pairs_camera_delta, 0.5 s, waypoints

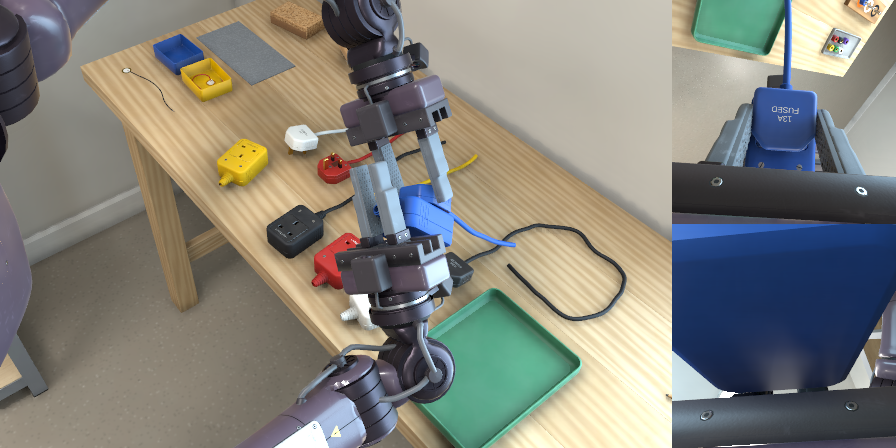R 35 -50 726, -24 -97 -11, -73 11 68, 15. L 95 -34 788, 32 93 19, 73 -11 -67, 49. Camera 849, 0 -68 -73

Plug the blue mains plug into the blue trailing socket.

R: position x=-4 y=-5 z=-3 rotation rx=-2.9 ry=+0.4 rz=+2.6 grip=-15 | L: position x=-5 y=+1 z=-6 rotation rx=+0.4 ry=+0.0 rz=+0.2 grip=-10
